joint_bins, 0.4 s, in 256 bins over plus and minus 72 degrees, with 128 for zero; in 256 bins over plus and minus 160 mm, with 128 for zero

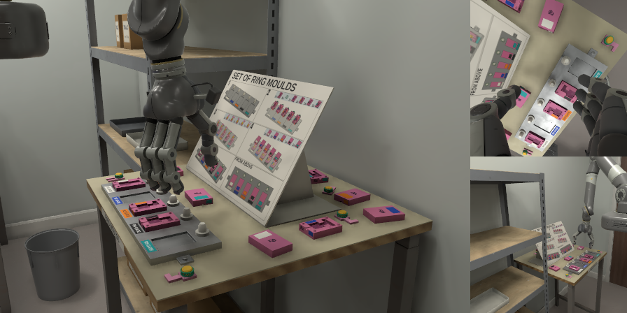R joints 30 42 16 144 46 -20 100, 384 -83 119, 14 -6 -99, -89 -44 -10, 107, tips 0 -66 176, 30 64 178, 0 64 178, -30 64 178. Torso joints 981. Base. Camera 95 -827 376, 45 85 -28, 89 -46 0

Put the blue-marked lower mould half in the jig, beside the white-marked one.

159 128 148 129 131 114 175 181 128 128 128 128 128 128 128 128 128 128 128 128 128 128 128 128
